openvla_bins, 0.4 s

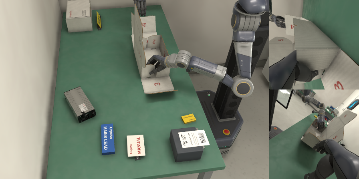R 49 -499 1672, 3 76 65, 16 64 -75, 80, tips 15 -1 124, 21 94 126, 4 94 125, -12 94 122, -28 96 107. L 92 -97 1442, -64 60 49, 16 72 -68, 0, tips 14 -41 124, 22 -53 127, 6 -52 124, -13 -50 121, -27 -49 109. Base. Camera 1019, -1 -69 -72

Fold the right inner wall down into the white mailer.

131 167 147 127 128 127 213 128 128 128 128 128 128 128 128 128 128 128 128 128 128 128 128 128 128 128 128 128 0 128 128 128 128 128 128 128 128 128 128 128 128 128 128 128 128 128 128
